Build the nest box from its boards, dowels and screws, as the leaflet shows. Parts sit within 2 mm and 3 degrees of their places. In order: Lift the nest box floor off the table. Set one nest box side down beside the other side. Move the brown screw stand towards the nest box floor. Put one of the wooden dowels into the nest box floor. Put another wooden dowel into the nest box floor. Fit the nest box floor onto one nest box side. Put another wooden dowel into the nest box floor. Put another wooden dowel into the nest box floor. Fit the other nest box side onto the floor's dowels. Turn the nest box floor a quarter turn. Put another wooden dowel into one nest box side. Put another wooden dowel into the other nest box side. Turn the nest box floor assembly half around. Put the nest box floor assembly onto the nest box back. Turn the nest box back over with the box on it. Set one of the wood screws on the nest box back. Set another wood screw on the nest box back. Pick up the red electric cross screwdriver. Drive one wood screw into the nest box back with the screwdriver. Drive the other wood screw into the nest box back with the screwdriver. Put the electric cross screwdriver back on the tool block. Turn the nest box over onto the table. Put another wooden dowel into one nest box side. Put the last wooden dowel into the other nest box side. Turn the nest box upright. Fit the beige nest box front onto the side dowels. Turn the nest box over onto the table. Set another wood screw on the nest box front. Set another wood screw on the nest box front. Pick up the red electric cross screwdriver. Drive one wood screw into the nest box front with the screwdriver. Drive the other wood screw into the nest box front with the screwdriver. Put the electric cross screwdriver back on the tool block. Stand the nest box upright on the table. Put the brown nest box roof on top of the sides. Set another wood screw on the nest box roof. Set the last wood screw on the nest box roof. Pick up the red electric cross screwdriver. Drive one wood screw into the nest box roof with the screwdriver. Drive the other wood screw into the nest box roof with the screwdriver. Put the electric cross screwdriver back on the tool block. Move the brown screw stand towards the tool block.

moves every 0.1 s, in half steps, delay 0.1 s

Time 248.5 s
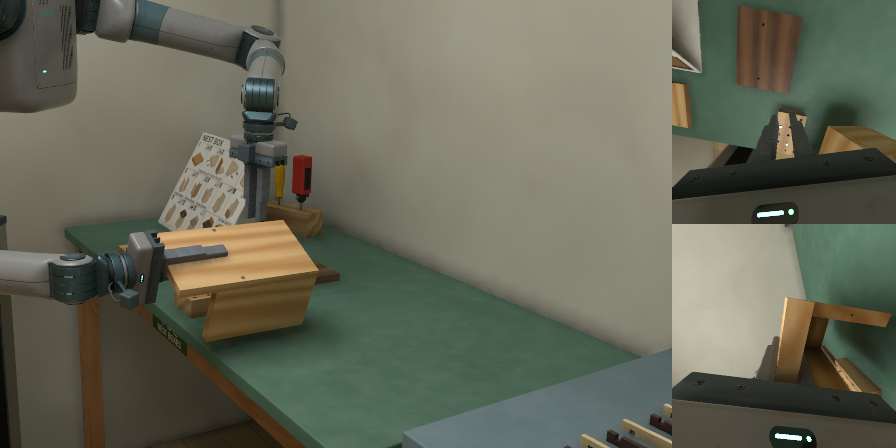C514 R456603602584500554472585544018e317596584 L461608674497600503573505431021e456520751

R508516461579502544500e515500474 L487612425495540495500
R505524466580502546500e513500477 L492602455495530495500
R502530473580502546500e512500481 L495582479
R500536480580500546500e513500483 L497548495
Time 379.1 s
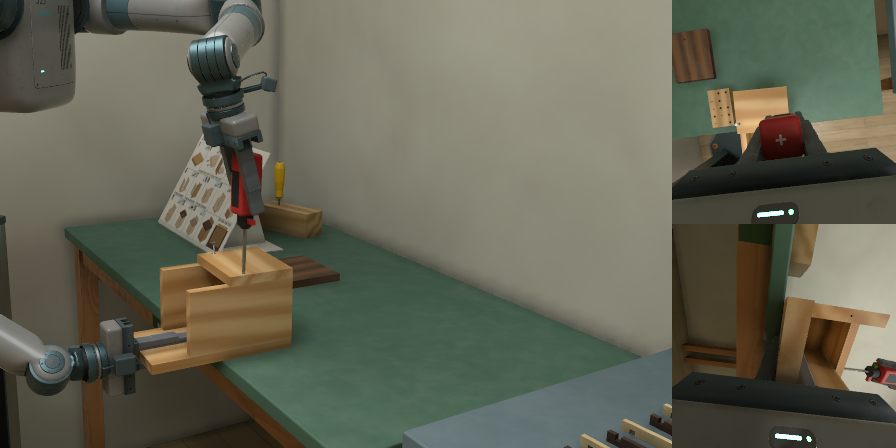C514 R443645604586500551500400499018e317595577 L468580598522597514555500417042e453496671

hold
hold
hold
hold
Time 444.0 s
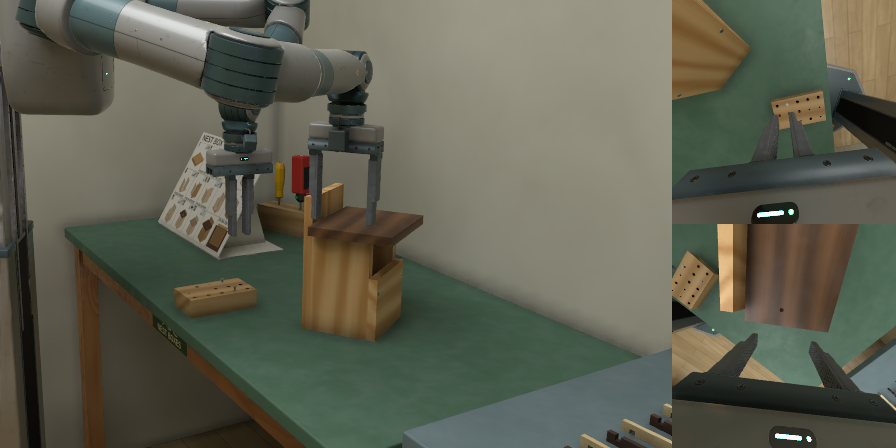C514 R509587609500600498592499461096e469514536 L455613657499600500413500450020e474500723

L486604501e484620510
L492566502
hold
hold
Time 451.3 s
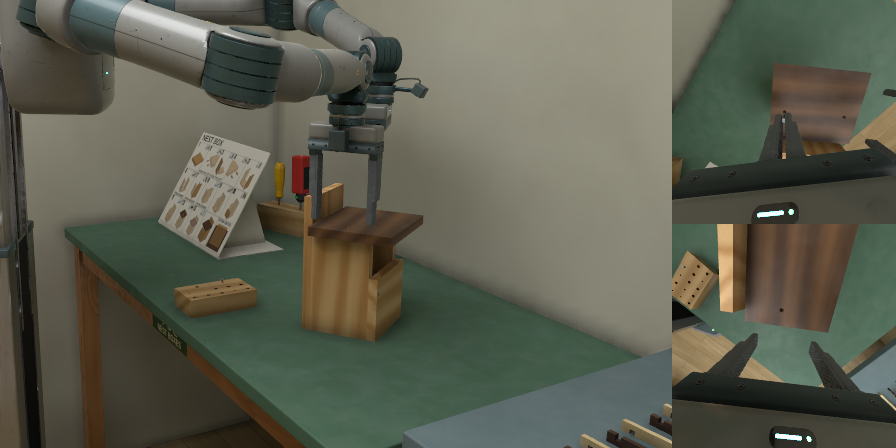C514 R509587609500600498592499461096e469514536 L525582655500600500484500401006e474491720

L498524502
L498520502
L498518502
L498520502
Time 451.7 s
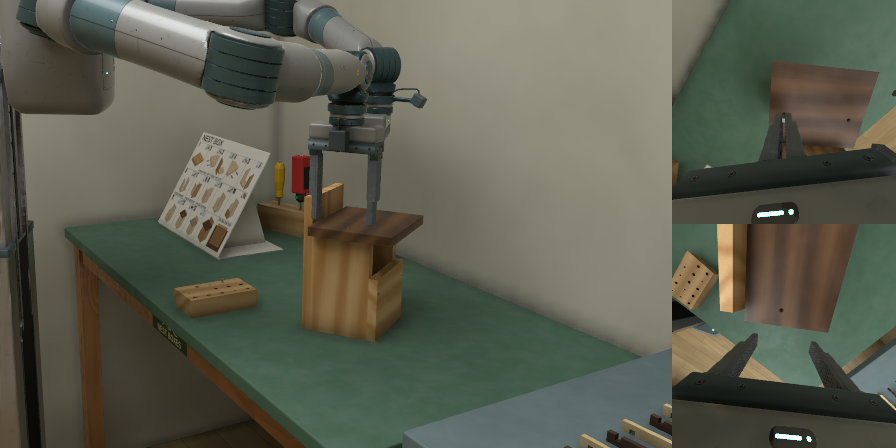C514 R509587609500600498592499461096e469514536 L525586655500600500484500401006e474493720

hold
hold
hold
R493472506500496500500 L496500501500500498514
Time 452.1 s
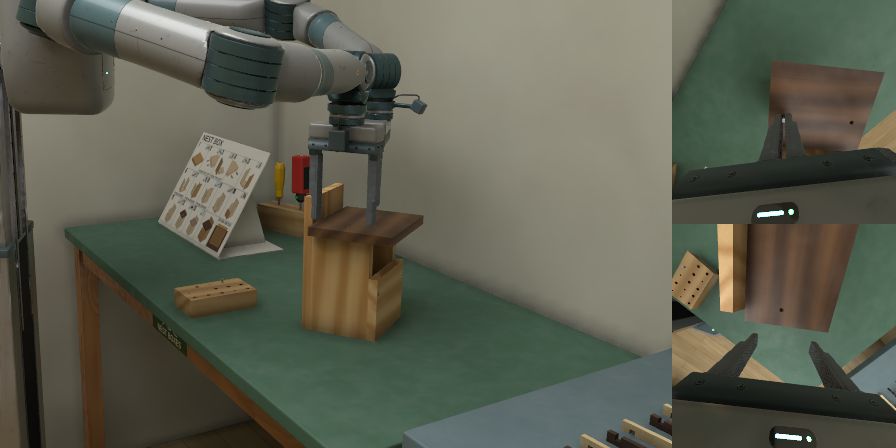C514 R509587609500600498592499461096e469514536 L525589656500600500484500401006e474495720

R487444513500490502500 L497496503
R468420532500478500500 L493474506
R445416555500468500492e524462523 L489446515e500464516
R417436580500460500500 L470426541500504500500e495446552
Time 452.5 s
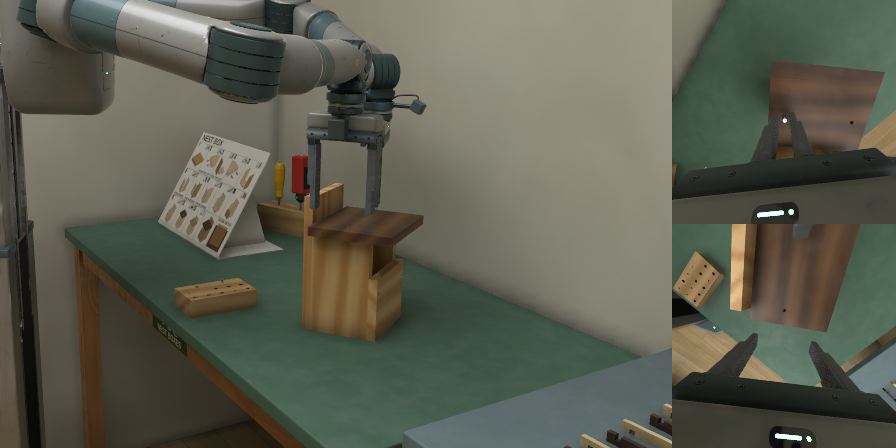C514 R506579612499600498594500467096e471510537 L525588656500600500484500401020e474492721

R398462596500458502486 L450418572500506500500e489432589
R390496604500456502500 L431426603498508502500e480432621
R386518607500458502487 L420434620498508502500
R388538605500458502500 L412446630498508502500
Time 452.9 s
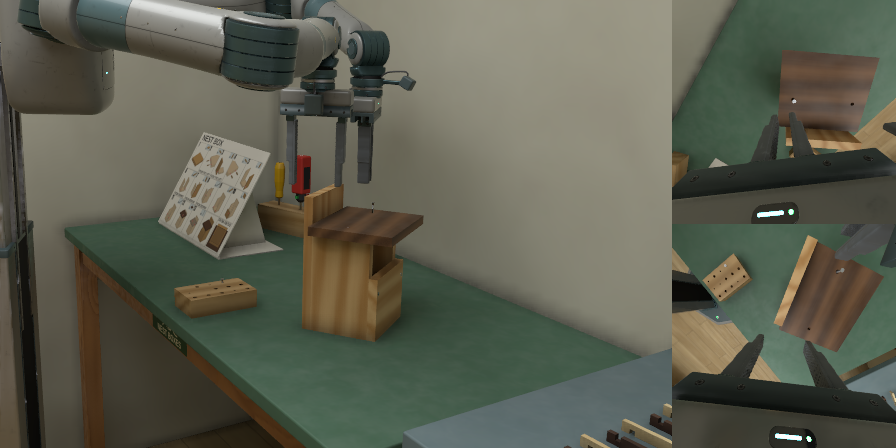C514 R493573625500600498599500487075e475508543 L519577664501600500482500402020e473483733

R390550602500460502490 L409454633500508502500
R393560600502462502500 L405462636500508502500e441460642
R395570597502462502491 L406468638500510502500e433466640
R398578594502464502500 L404474638500508502500e424472638
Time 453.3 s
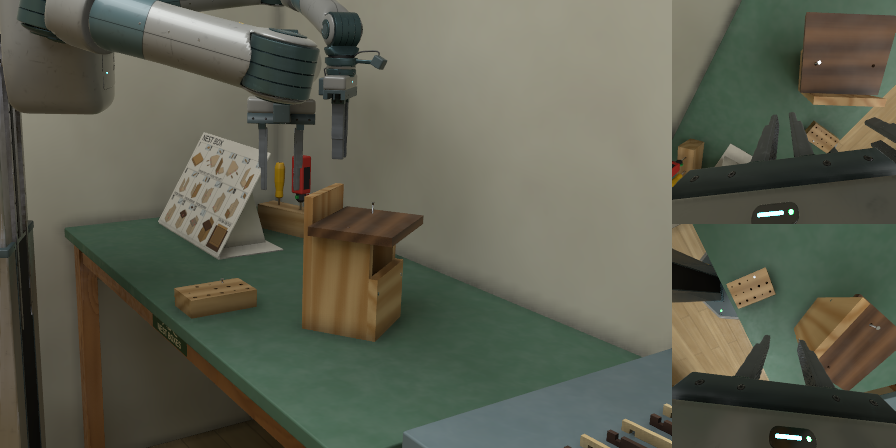C514 R474581643500600498599500513042e483518562 L503568688501600500477500403020e462473762

R401586590502464502491 L404480638500508502500e417482633
R406596584502466502500 L404484640500508502500e408490631
R413604579502466500492 L404492638500508502500e401498626
R422614573502468500500 L407502635500510502500e397508619
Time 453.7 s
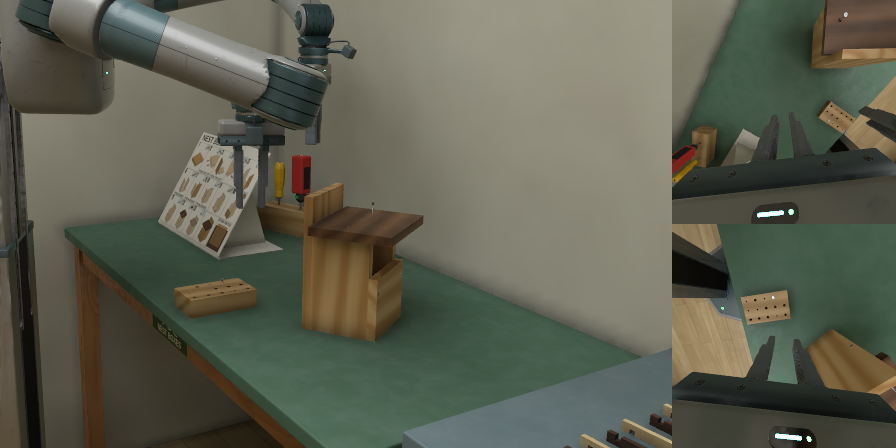C514 R458596658499600499595501532025e484531580 L488565710501600499472500404020e448470785

R430622563502468500495 L411516626502510502500
R443626549502472500500 L426530602502508502500
R457626536502474500500 L445538574502506502500
R474610520502482500500 L468530542
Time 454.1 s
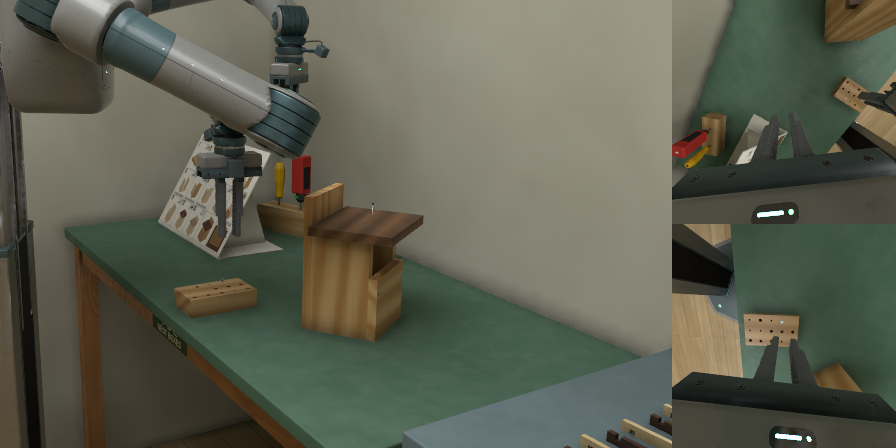C514 R448616668499600499588501548021e479544591 L475568730501600499467500405020e433473800

R485590507502488500500 L485516518
R494556501 L495504503500502500500
R496528499
hold
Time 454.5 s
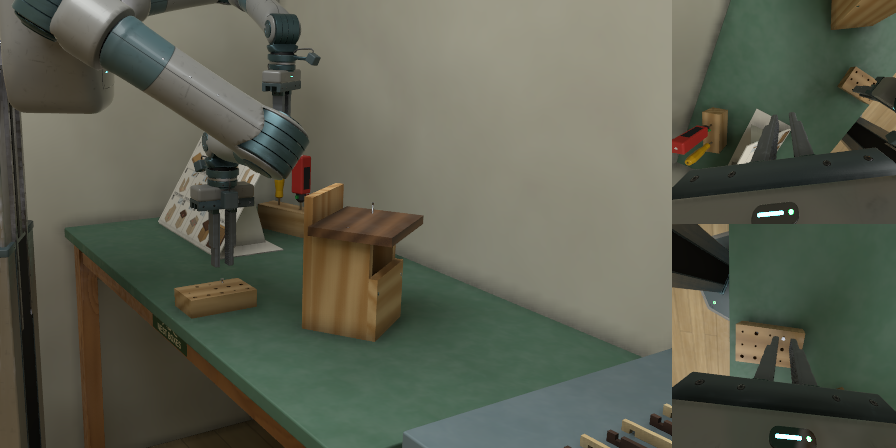C514 R445630670499600499584501554021e476550592 L473571734500600500466500406020e430475802

hold
hold
hold
hold
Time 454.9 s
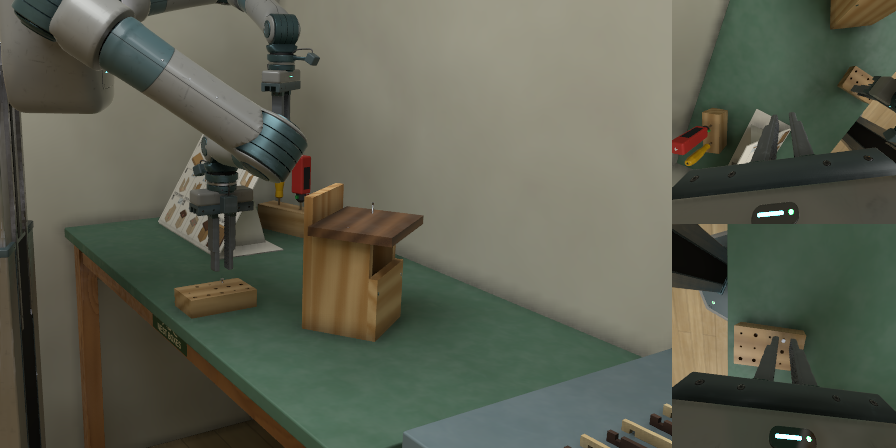C514 R445630670500600500584500554021e475550592 L472571734500600499466500406020e430475803

L499498496
R501500496 L499498494
R501500494 L500498492
hold
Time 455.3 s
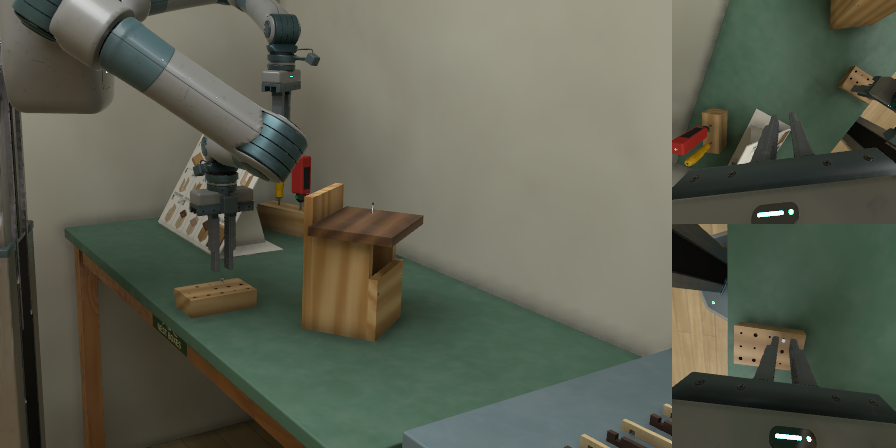C514 R445631670500600500584500554021e475550592 L473571734500600499466500406020e431475802

hold
hold
hold
R498512498
R498524500
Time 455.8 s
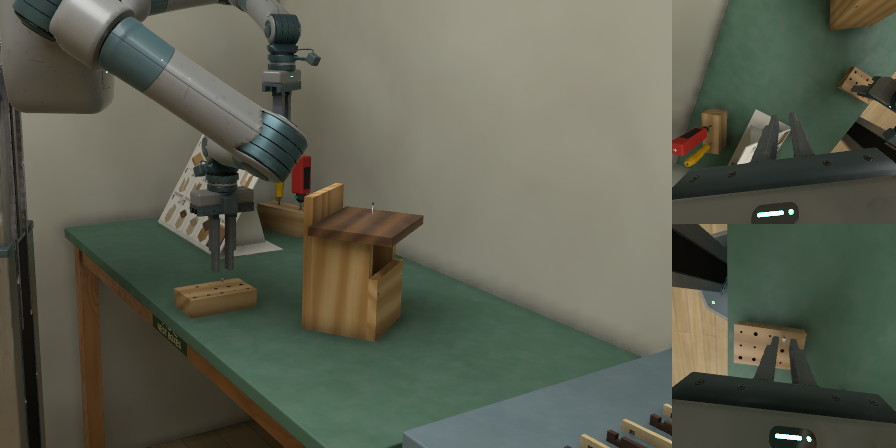C514 R445631670500600500584500554021e475550592 L473571733500600499466500406020e431475802

R498534498
R500534498
R500524498
hold
